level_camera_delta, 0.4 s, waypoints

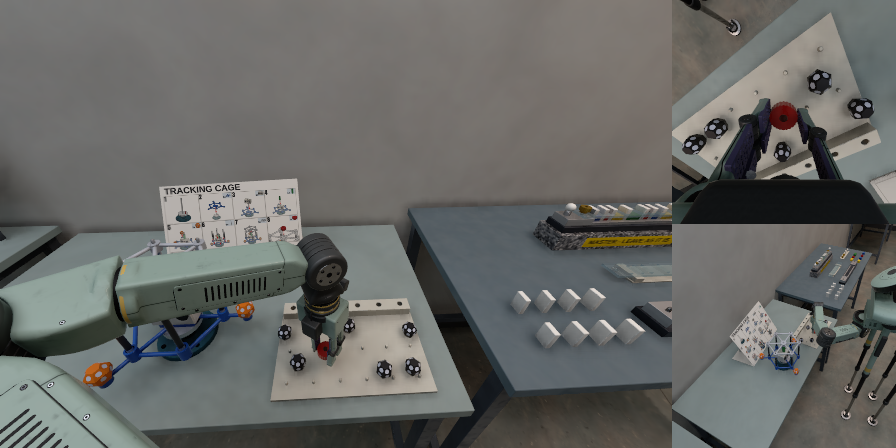R -24 512 298, 1 100 0, -86 0 51, 34. Base. Camera 582, 0 55 83, 100 0 0

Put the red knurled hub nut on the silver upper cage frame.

R457407510499447501467
